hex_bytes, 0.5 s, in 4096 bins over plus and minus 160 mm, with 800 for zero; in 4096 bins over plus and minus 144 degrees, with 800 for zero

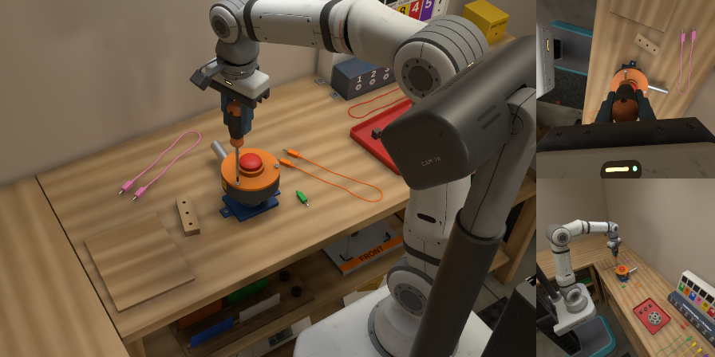R -38 797 941, 0 100 1, -80 -1 61, 31. Base. Camera 1920, 2 71 71, 100 -2 0

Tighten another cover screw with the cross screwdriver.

80880E8028017FD48ECCF800800800
